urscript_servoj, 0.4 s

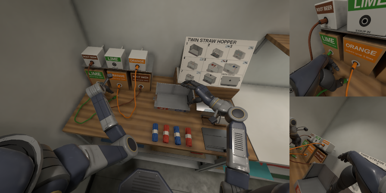R joints 62 22 -51 93 90 -57 -61, 544 -164 204, 48 57 -67, 53 42 74, 96, tips 15 -12 123, 21 106 124, 4 106 125, -13 107 122, -28 104 102. L joints -30 35 64 89 -17 -59 23, 596 323 101, 40 -29 -87, -59 -81 0, 14, tips 15 -26 124, 15 -68 125, 6 -43 74, -10 -40 66, -21 -39 60. Torso joints 669. Base. Camera 109 10 675, 63 9 -77, 14 -99 0
servoj([1.0803, 0.3817, -0.8842, 1.6166, 1.5792, -1.0006, -1.0715]) # right
rq_move(0) # right
set_thumb([0.015, -0.012, 0.123]) # right
set_index([0.021, 0.106, 0.124]) # right
set_middle([0.004, 0.106, 0.125]) # right
set_ring([-0.013, 0.107, 0.122]) # right
set_little([-0.028, 0.104, 0.102]) # right
servoj([-0.5198, 0.6085, 1.1248, 1.5540, -0.3029, -1.0380, 0.4097]) # left
rq_move(217) # left
set_thumb([0.015, -0.026, 0.124]) # left
set_index([0.015, -0.068, 0.125]) # left
set_middle([0.006, -0.043, 0.074]) # left
set_ring([-0.010, -0.040, 0.066]) # left
set_little([-0.021, -0.039, 0.060]) # left
set_torso([0.669])
set_base([0.000, 0.000, 0.0000])

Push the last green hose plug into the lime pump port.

servoj([1.0802, 0.3814, -0.8842, 1.6162, 1.5792, -1.0005, -1.0726]) # right
servoj([-0.5534, 0.5812, 1.1549, 1.4287, -0.3895, -0.8953, 0.5196]) # left
set_index([0.015, -0.067, 0.125]) # left
set_ring([-0.010, -0.040, 0.065]) # left
set_base([0.000, 0.000, 0.0001])
